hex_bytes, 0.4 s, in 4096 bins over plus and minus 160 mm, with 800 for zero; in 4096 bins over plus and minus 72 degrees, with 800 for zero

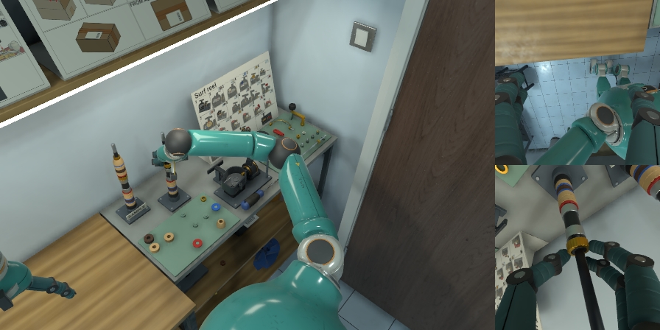R -245 865 906, -29 79 54, -95 -17 -26, 17, tips 0 -18 146, 12 21 146, -12 12 145. L -376 662 296, 0 100 0, 77 0 64, 126, tips 0 75 145, 12 -74 147, -12 -74 147. Base. Camera 1058, 1 70 72, 100 -1 0

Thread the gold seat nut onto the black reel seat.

8217FC7F49FF74EAA9FC78008077F380081B80C800800800800800800800800800000800800800800800800800800800800800800
